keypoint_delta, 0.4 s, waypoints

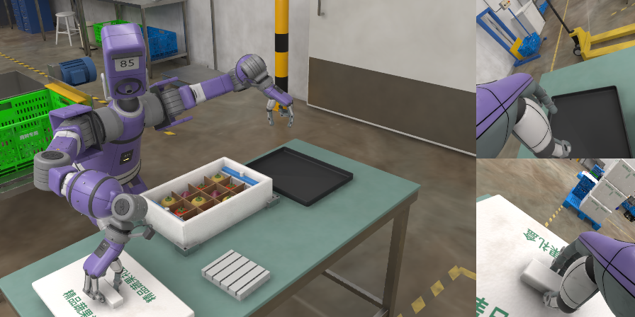R -357 832 909, 0 100 0, -73 0 -68, 26, tips 15 26 124, 23 67 125, 6 67 125, -10 40 60. L 127 672 1571, 0 100 0, -95 0 31, 31, tips 15 -15 124, 15 -79 125, 6 -43 74, -10 -40 66. Base. Camera 905, -2 46 89, 100 4 0

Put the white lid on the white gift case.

R513416526487500491512500507t503527491i498487496m500488496r500502496 L500500501496500501504500498t500499500i500500500m500500500r500500500 B500500500
